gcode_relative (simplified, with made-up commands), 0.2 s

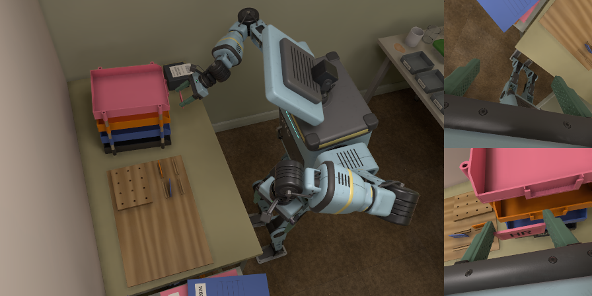R 458 -351 276, 80 -2 -60, -3 -100 0, 73. L 358 371 569, 1 -1 -100, 45 -89 1, 110. Base. Camera 712 762 1611, -22 -51 -83, -96 28 8

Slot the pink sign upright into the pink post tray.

T1 G91 G1 X7.4 Y-30.7 Z33.9 A0.0 B0.0 C-0.9 S63.4
